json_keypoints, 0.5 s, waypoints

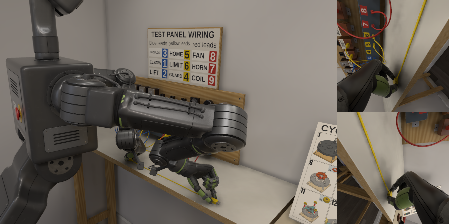R 412 -280 14, 14 -69 -71, 98 20 0, 3, tips 15 33 124, 16 59 125, 6 44 72, -9 40 64, -21 39 57. L 338 132 13, -10 70 -71, -99 -15 -1, 3, tips 15 -34 124, 16 -60 125, 6 -44 73, -10 -40 65, -21 -40 58. Base. Camera -157 -803 509, 57 77 -27, 80 -59 1
{"right": {"points": [395.9, -197.3, 99.8, 400.8, -282.0, 14.1, 423.8, -277.3, 14.0], "thumb": [15.1, 32.8, 124.0], "index": [16.0, 58.9, 125.1], "middle": [6.4, 43.6, 71.6], "ring": [-9.5, 39.9, 63.6], "little": [-20.8, 38.9, 57.4]}, "left": {"points": [350.3, 48.1, 98.3, 326.5, 130.3, 13.4, 349.5, 133.8, 13.5], "thumb": [14.6, -33.6, 124.2], "index": [15.6, -59.9, 125.2], "middle": [6.1, -43.8, 73.1], "ring": [-9.9, -40.4, 64.9], "little": [-21.3, -39.5, 58.3]}, "base": [0.0, 0.0, 0.000]}

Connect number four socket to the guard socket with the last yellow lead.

{"right": {"points": [395.1, -162.0, 168.6, 412.0, -245.3, 83.4, 431.0, -239.1, 83.4], "thumb": [16.1, 38.6, 122.2], "index": [16.9, 52.9, 123.1], "middle": [6.4, 43.7, 66.9], "ring": [-9.4, 40.0, 58.8], "little": [-20.8, 38.9, 54.5]}, "left": {"points": [340.7, 80.0, 144.1, 327.5, 163.5, 58.3, 347.4, 164.5, 58.5], "thumb": [15.5, -40.9, 122.4], "index": [16.5, -53.5, 123.4], "middle": [6.2, -43.8, 67.4], "ring": [-9.8, -40.3, 59.0], "little": [-20.9, -39.5, 53.8]}, "base": [0.0, -0.1, -0.001]}
